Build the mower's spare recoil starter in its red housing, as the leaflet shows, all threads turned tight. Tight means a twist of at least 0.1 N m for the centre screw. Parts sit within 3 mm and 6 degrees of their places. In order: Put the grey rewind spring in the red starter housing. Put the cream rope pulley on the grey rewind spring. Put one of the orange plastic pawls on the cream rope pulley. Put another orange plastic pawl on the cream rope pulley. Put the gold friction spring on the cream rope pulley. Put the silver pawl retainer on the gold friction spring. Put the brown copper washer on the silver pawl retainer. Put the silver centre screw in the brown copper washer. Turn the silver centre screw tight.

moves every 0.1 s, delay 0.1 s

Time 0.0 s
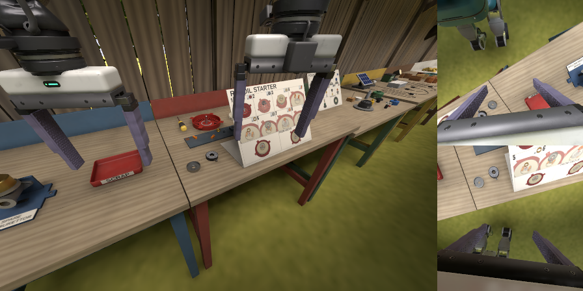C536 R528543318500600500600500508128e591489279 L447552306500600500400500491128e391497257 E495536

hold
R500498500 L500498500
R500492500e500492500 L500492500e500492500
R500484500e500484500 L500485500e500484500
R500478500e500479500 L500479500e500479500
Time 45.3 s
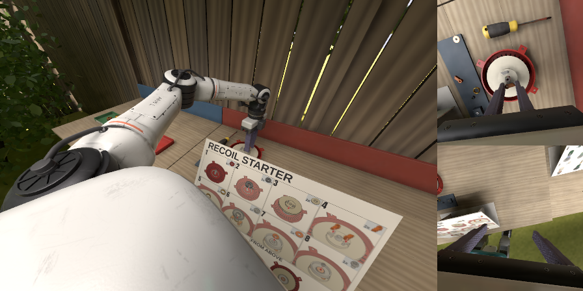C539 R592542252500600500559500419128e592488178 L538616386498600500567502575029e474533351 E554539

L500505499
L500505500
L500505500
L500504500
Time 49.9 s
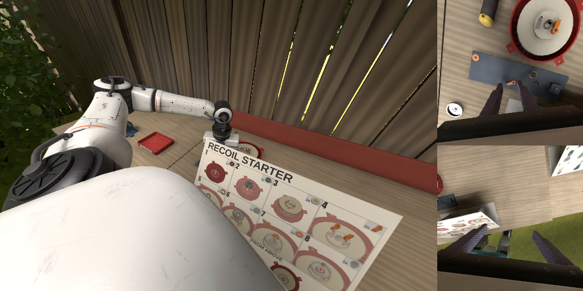C539 R592542252500600500559500419128e592488178 L503622359498600499599502484041e432537346 E554539

L501510501
L500507500
L500504500
L500502500
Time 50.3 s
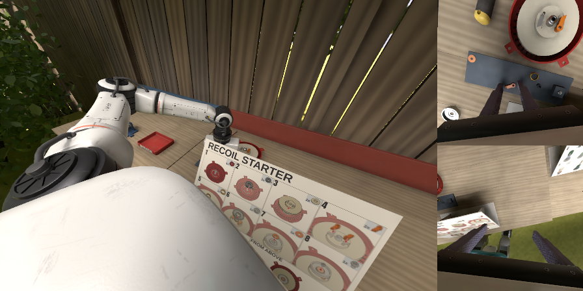C539 R592542252500600500559500419128e592488178 L503626359498600499599502484041e433537347 E554539

hold
L500500500500500500484
hold
hold
hold
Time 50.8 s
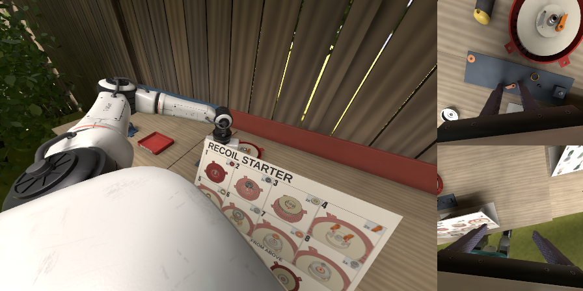C539 R592542252500600500559500419128e592488178 L503627359498600499599502484041e433537347 E554539

hold
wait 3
L500498500
L500495500
L500489500
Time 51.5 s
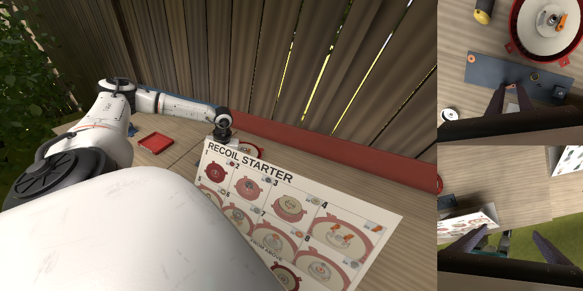C539 R592542252500600500559500419128e592488178 L503626359498600499599502484029e433537347 E554539

L501482500
L503475503500497501500
L506473507500494501500
L512477514500487500500
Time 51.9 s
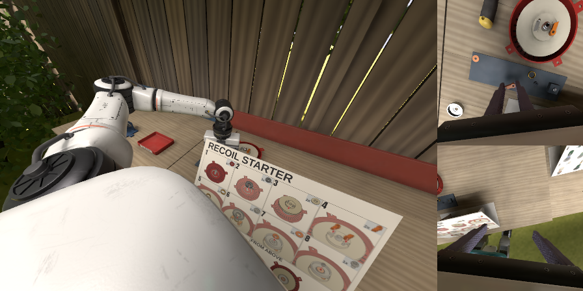C539 R592542252500600500559500419128e592488178 L504619359498600499599502485029e433536347 E554539

L518483521500480500500e519489506
L524491529501474501500
L528498535502470501500
L530501537502467500500
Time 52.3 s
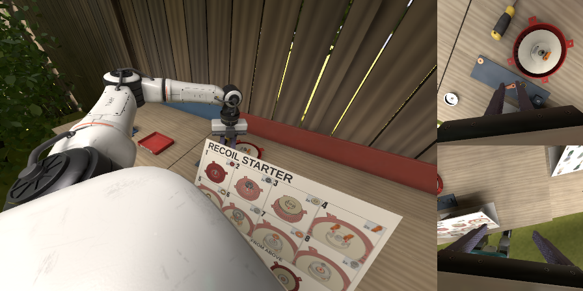C539 R592542252500600500559500419128e592488178 L511611368498600499599503514029e441533349 E554539

L530502536501467499500
L527504533501470499500
L523506529502474500500
L517507521502481500500
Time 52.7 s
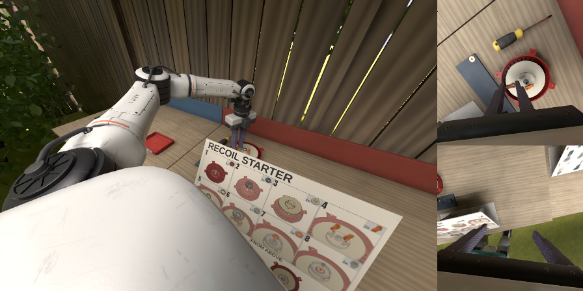C539 R592542252500600500559500419128e592488178 L524612384498600498581503559029e459532352 E554539

L511508513501488500500
L505507507
L501505502501499500500
hold
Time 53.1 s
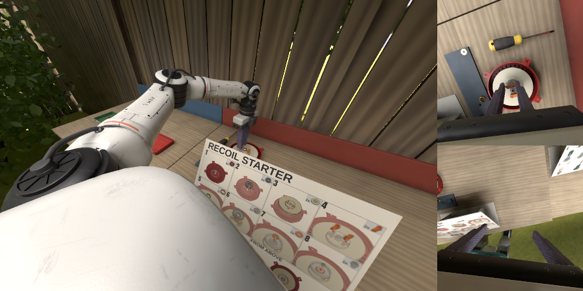C539 R592542252500600500559500419128e592488178 L529615390498600499567502574029e468534352 E554539

hold
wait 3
L500501500
hold
L500502500
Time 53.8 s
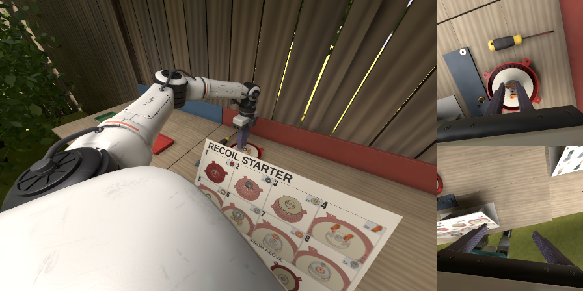C539 R592542252500600500559500419128e592488178 L529616390498600500567502574029e468534352 E554539

L500504500
L500505500
L500505500
L500505500
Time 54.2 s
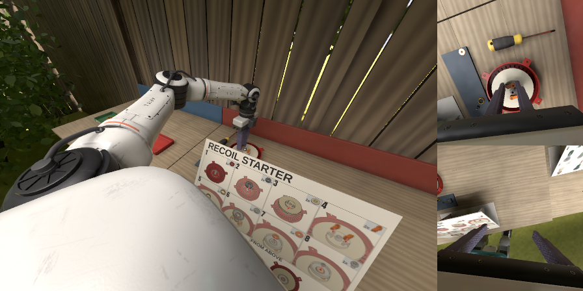C539 R592542252500600500559500419128e592488178 L529617390498600500567502574029e468534352 E554539

L500504500
L500503500
L500502500
hold
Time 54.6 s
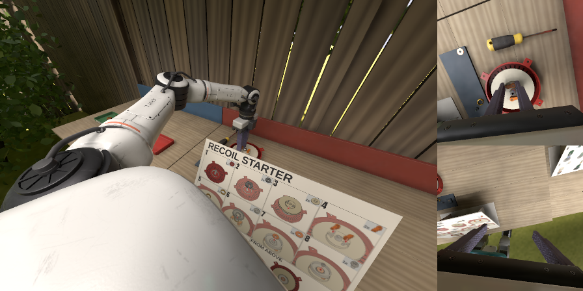C539 R592542252500600500559500419128e592488178 L529619390498600500567502574029e469535352 E554539

hold
hold
L500502500500500500510
L500502500500500500508
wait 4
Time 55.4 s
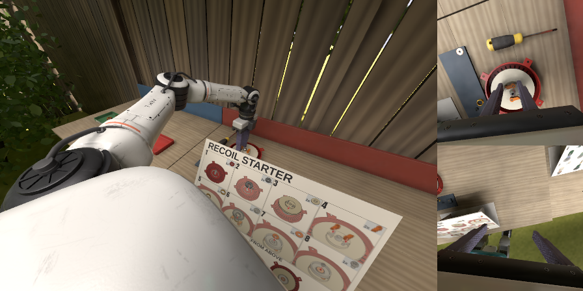C539 R592542252500600500559500419128e592488178 L529619390498600500567502574037e468535352 E554539

hold
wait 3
L500498500
L500496500
L500491500
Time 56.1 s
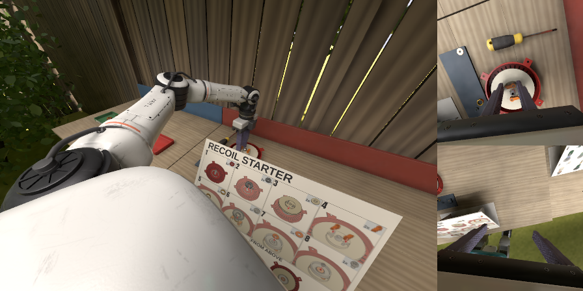C539 R592542252500600500559500419128e592488178 L529619390498600500567502574037e468535352 E554539

L500487499e500491500
L499483496500501500500
L498482491500502500496
L495485483500504500500
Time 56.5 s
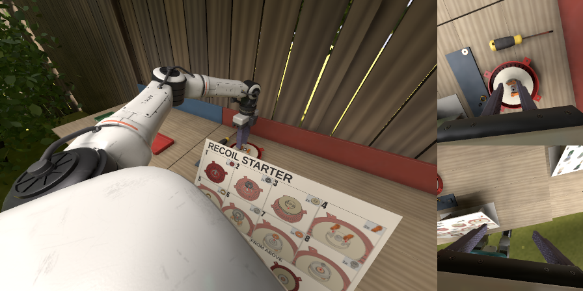C539 R592542252500600500559500419128e592488178 L529613389498600500568502574037e467532352 E554539

L492490474499507500500
L489497465499509500500
L487504459499510500500
L487510459499510500500
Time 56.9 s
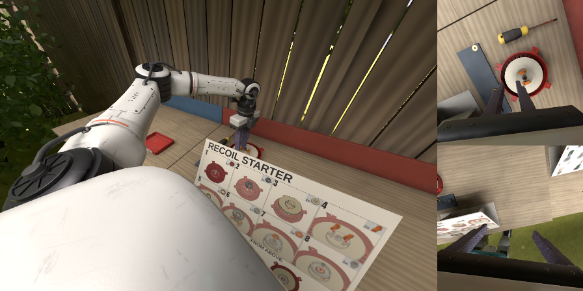C539 R592542252500600500559500419128e592488178 L525610376498600500576501565033e458530352 E554539

L488513463499509500500
L491515471499507500500
L494516480499505501500
L496514489
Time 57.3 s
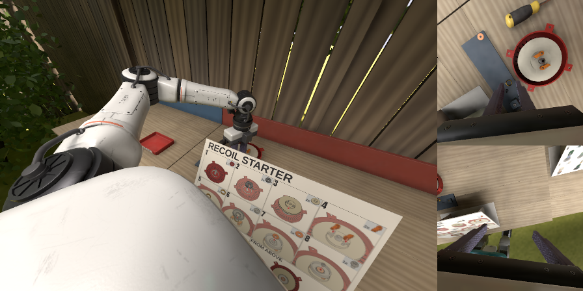C539 R592542252500600500559500419128e592488178 L521615362498600500583501556033e449532351 E554539

L498511496
L499506499
L500502500
hold
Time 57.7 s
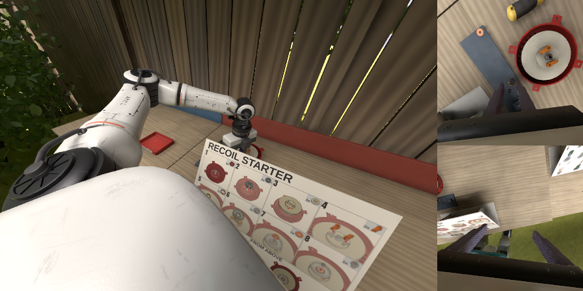C539 R592542252500600500559500419128e592488178 L520619360497600499584502555033e449533351 E554539

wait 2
L500502501
L501506501
L502510501500501500500
L502512501
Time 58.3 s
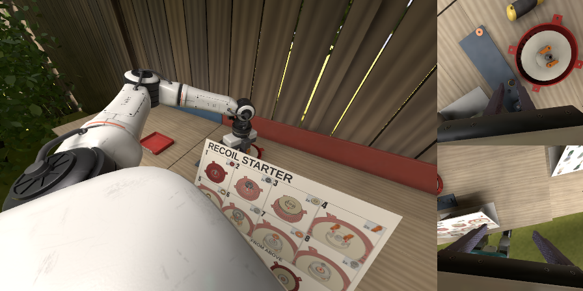C539 R592542252500600500559500419128e592488178 L520620360497600499584503555033e450534351 E554539

L501512501
L501510501
L501506500
L500504500
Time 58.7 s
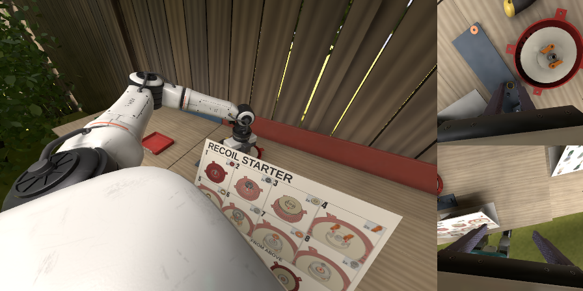C539 R592542252500600500559500419128e592488178 L521625360497600499584503554033e451535351 E554539

hold
hold
L500500500500500499486
hold
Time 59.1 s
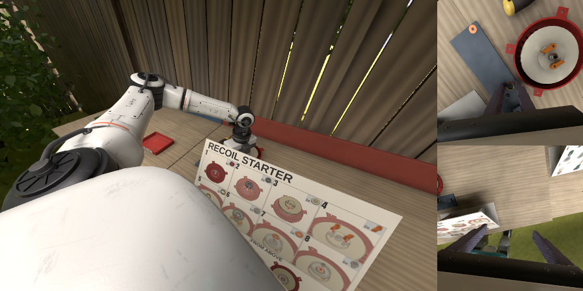C539 R592542252500600500559500419128e592488178 L521627360497600499584503554033e452535351 E554539

hold
hold
hold
hold
L500498500e503495500
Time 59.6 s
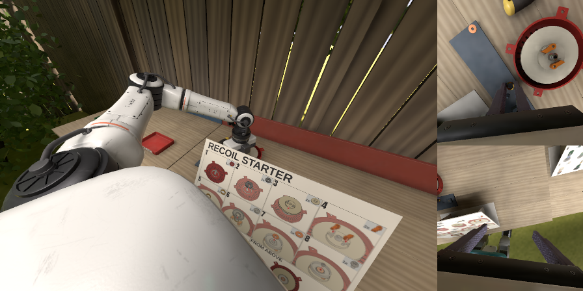C539 R592542252500600500559500419128e592488178 L521627360498600499584502554021e451535351 E554539

L500495500e502496500
L500489500e500497500
L500484500
L502478502500499500500
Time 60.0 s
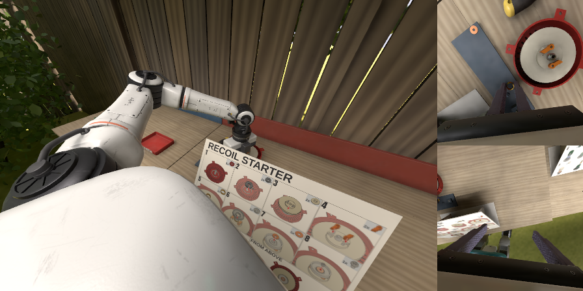C539 R592542252500600500559500419128e592489178 L521624360498600499584502554021e451534351 E554539

L503474506500497501500
L507475516500494501500
L511481524500491500500
L516489534501486500500
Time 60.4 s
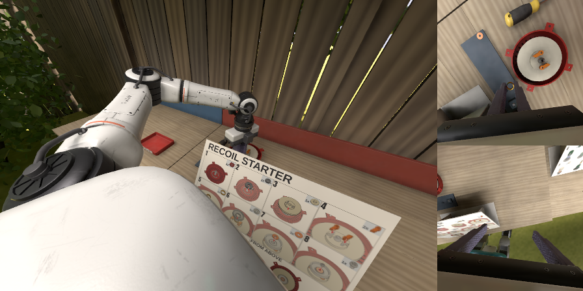C539 R592542252500600500559500419128e592489178 L522614364498600499581502558021e452532351 E554539

L519497541501483500500
L518502540500484500500
L515506534501486500500
L511508525501490500500
